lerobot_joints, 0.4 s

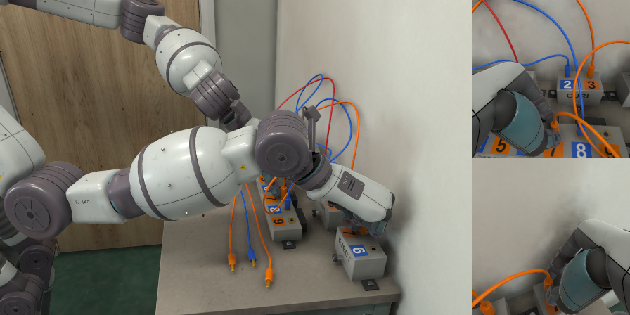R joints 48 16 15 78 10 -69 36, 869 -488 915, 31 34 -89, 71 -71 -2, 0, tips 16 44 152, 27 73 156, 8 56 79. L joints 89 1 -97 73 36 -60 115, 770 -304 894, 6 -44 -90, -96 -26 7, 2, tips 19 -42 153, 24 -73 156, 9 -56 78. Torso joints 525. Camera 537 -1015 1372, 16 87 -47, 98 -19 -2
{"right_j1.pos": 47.8, "right_j2.pos": 16.3, "right_j3.pos": 14.7, "right_j4.pos": 78.0, "right_j5.pos": 10.3, "right_j6.pos": -68.9, "right_j7.pos": 35.9, "right_grip.pos": 0, "right_thumb_x.pos": 16.4, "right_thumb_y.pos": 44.2, "right_thumb_z.pos": 152.2, "right_index_x.pos": 26.6, "right_index_y.pos": 73.1, "right_index_z.pos": 156.3, "right_middle_x.pos": 8.4, "right_middle_y.pos": 56.1, "right_middle_z.pos": 78.8, "left_j1.pos": 89.1, "left_j2.pos": 1.3, "left_j3.pos": -97.4, "left_j4.pos": 73.5, "left_j5.pos": 35.8, "left_j6.pos": -60.1, "left_j7.pos": 114.6, "left_grip.pos": 1, "left_thumb_x.pos": 19.1, "left_thumb_y.pos": -42.1, "left_thumb_z.pos": 153.4, "left_index_x.pos": 23.9, "left_index_y.pos": -72.6, "left_index_z.pos": 156.3, "left_middle_x.pos": 9.0, "left_middle_y.pos": -55.9, "left_middle_z.pos": 78.4, "t1.pos": 525.4}

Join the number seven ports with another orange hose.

{"right_j1.pos": 47.7, "right_j2.pos": 16.3, "right_j3.pos": 14.7, "right_j4.pos": 78.0, "right_j5.pos": 10.3, "right_j6.pos": -68.8, "right_j7.pos": 35.9, "right_grip.pos": 9, "right_thumb_x.pos": 22.8, "right_thumb_y.pos": 33.9, "right_thumb_z.pos": 153.2, "right_index_x.pos": 24.1, "right_index_y.pos": 78.0, "right_index_z.pos": 155.2, "right_middle_x.pos": 8.4, "right_middle_y.pos": 53.8, "right_middle_z.pos": 90.0, "left_j1.pos": 89.0, "left_j2.pos": 1.2, "left_j3.pos": -97.4, "left_j4.pos": 73.4, "left_j5.pos": 35.8, "left_j6.pos": -60.0, "left_j7.pos": 114.7, "left_grip.pos": 7, "left_thumb_x.pos": 21.1, "left_thumb_y.pos": -38.0, "left_thumb_z.pos": 153.5, "left_index_x.pos": 23.6, "left_index_y.pos": -78.3, "left_index_z.pos": 155.0, "left_middle_x.pos": 9.0, "left_middle_y.pos": -54.4, "left_middle_z.pos": 88.9, "t1.pos": 525.3}
